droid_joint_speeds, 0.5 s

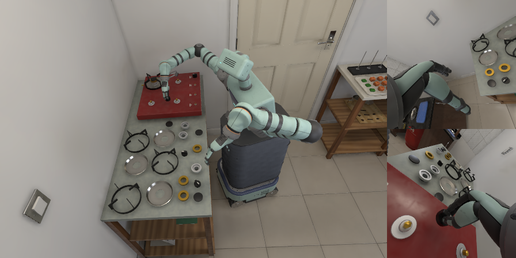R joints 73 97 -57 103 -72 69 114, 506 -325 137, 1 1 -100, 42 91 1, 7, tips 13 27 104, 17 46 105, 4 47 105. L joints 62 134 -19 106 144 -94 59, 400 427 385, 0 0 -100, -97 -25 0, 81, tips 13 10 103, 18 -89 104, 3 -90 105. Torso joints 155. Base. Camera 565 926 1118, -11 -67 -73, -96 26 -9

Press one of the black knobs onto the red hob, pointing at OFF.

[-0.34, 0.72, -0.11, 0.16, 0.67, 0.15, -1.08, 1.00, 0.000, 0.000, 0.000, 0.000, 0.000, 0.000, 0.000, 0.000, 0.000, -0.01, 0.00, 0.01, 0.00, 0.00, 0.00, 0.00, 0.00, 0.000, 0.000, 0.000, 0.000, 0.000, 0.000, 0.000, 0.000, 0.000, 0.000, 0.000, 0.000, 0.000]
